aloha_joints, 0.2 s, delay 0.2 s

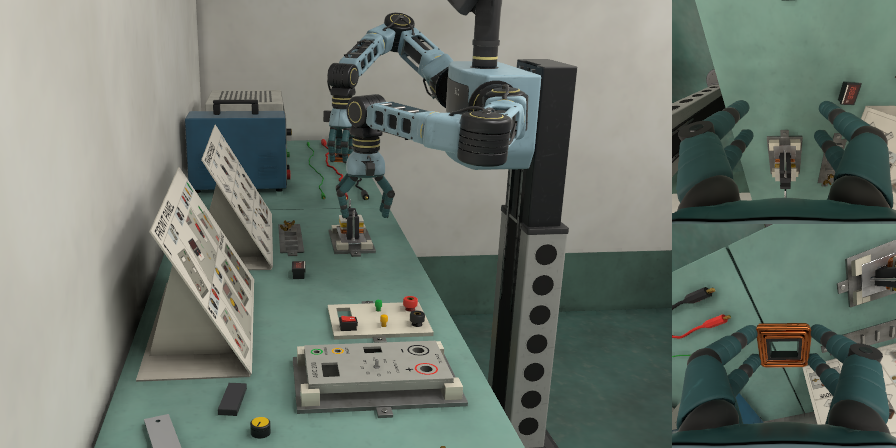R joints -34 125 34 129 110 -68 -16, 376 -232 177, 1 1 -100, 33 94 1, 53, tips 19 -34 130, 19 35 131, -19 35 131, -19 -34 131. L joints 87 70 -85 128 -90 92 57, 377 237 159, 0 -1 -100, 100 -3 0, 72, tips 19 44 131, 19 -44 131, -19 -44 131, -19 44 131. Torso joints 733. Base. Camera 608 1777 635, -10 -94 -31, -99 11 1
[1.511, 1.215, -1.477, 2.241, -1.566, 1.605, 0.992, 0.64, 0.019, 0.044, 0.131, 0.019, -0.044, 0.131, -0.019, -0.044, 0.131, -0.019, 0.044, 0.131, -0.590, 2.180, 0.590, 2.247, 1.916, -1.189, -0.277, 0.47, 0.019, -0.034, 0.130, 0.019, 0.035, 0.131, -0.019, 0.035, 0.131, -0.019, -0.034, 0.131, 0.733, 0.000, 0.000, 0.000]

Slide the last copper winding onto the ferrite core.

[1.510, 1.188, -1.476, 2.242, -1.567, 1.606, 1.020, 0.65, 0.019, 0.044, 0.131, 0.019, -0.044, 0.131, -0.019, -0.045, 0.131, -0.019, 0.045, 0.131, -0.589, 2.180, 0.590, 2.246, 1.917, -1.190, -0.278, 0.34, 0.019, -0.023, 0.128, 0.019, 0.015, 0.127, -0.019, 0.015, 0.127, -0.019, -0.016, 0.127, 0.733, 0.000, 0.007, 0.000]
